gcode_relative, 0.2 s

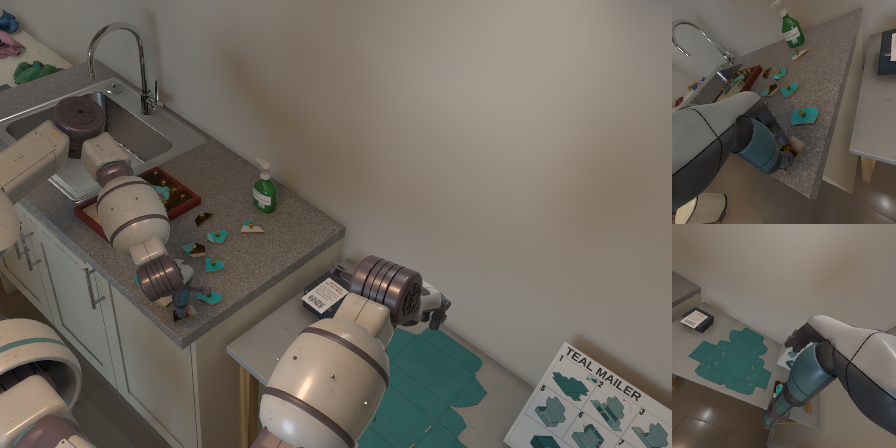R 606 -571 1355, 0 0 -100, 100 0 0, 119, tips 21 -14 152, 30 130 154, 6 130 155. L 543 33 946, 0 -1 -100, -66 -75 1, 5, tips 21 -40 154, 24 -76 155, 8 -54 93. Base. Camera -73 -968 2286, 57 49 -66, 71 -70 10

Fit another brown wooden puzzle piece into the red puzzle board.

T2 G91 G1 X0.0 Y-0.1 Z-4.4 A0.0 B0.0 C0.0 S0.0
T2 M100 (thumb) 0.1 -2.7 0.0
T2 M100 (index) 0.7 3.8 0.0
